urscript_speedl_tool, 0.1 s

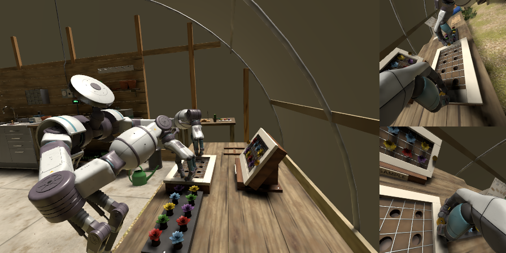R -41 363 757, 0 100 0, 75 0 -66, 15, tips 21 40 152, 34 78 154, 9 73 152. L 27 363 1074, 1 100 0, -24 0 97, 11, tips 27 -45 152, 33 -72 153, 8 -80 154. Base. Camera 445, -1 18 98, 100 6 0

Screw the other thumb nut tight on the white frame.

speedl(in_tool([0.000, 0.000, 0.000, 0.00, 0.00, 0.00]), a=5) # right
rq_move(254) # right
set_thumb([-0.010, -0.010, 0.000]) # right
set_index([0.000, 0.000, 0.000]) # right
set_middle([0.001, 0.014, 0.002]) # right
speedl(in_tool([-0.003, -0.001, -0.003, 0.02, -0.03, 1.41]), a=5) # left
rq_move(254) # left
set_thumb([0.000, 0.000, 0.000]) # left
set_index([0.000, 0.000, 0.000]) # left
set_middle([0.000, 0.000, 0.000]) # left
set_base([0.000, 0.000, 0.00])
